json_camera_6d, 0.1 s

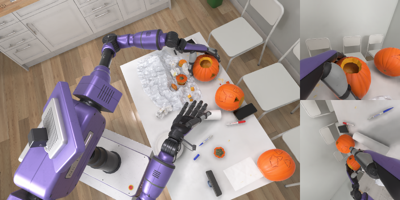R 279 -9 1268, 22 -97 -13, 51 0 86, 52, tips 97 182 130, 47 251 169, 8 268 179, -31 254 170, -70 215 149. L 403 -239 1575, 38 78 51, -90 44 -1, 168, tips 23 19 213, 37 -202 206, 6 -200 208, -23 -193 207, -48 -187 176. Camera 1489, -17 -39 -91
{"right": {"position": [0.279, -0.009, 1.268], "rotation": [0.831, 0.259, -0.492, 0.509, 0.001, 0.861], "gripper": 0.052, "thumb": [0.097, 0.182, 0.130], "index": [0.047, 0.251, 0.169], "middle": [0.008, 0.268, 0.179], "ring": [-0.031, 0.254, 0.170], "little": [-0.070, 0.215, 0.149]}, "left": {"position": [0.403, -0.239, 1.575], "rotation": [0.232, 0.449, -0.863, -0.896, 0.445, -0.009], "gripper": 0.168, "thumb": [0.023, 0.019, 0.213], "index": [0.037, -0.202, 0.206], "middle": [0.006, -0.200, 0.208], "ring": [-0.023, -0.193, 0.207], "little": [-0.048, -0.187, 0.176]}}

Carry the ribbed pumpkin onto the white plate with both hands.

{"right": {"position": [0.288, -0.013, 1.281], "rotation": [0.832, 0.262, -0.488, 0.504, 0.010, 0.864], "gripper": 0.052, "thumb": [0.097, 0.182, 0.130], "index": [0.047, 0.251, 0.169], "middle": [0.008, 0.268, 0.179], "ring": [-0.031, 0.254, 0.170], "little": [-0.070, 0.215, 0.149]}, "left": {"position": [0.404, -0.214, 1.568], "rotation": [0.133, 0.480, -0.867, -0.944, 0.327, 0.037], "gripper": 0.168, "thumb": [0.030, -0.007, 0.218], "index": [0.037, -0.181, 0.213], "middle": [0.007, -0.187, 0.211], "ring": [-0.023, -0.191, 0.208], "little": [-0.049, -0.192, 0.172]}}
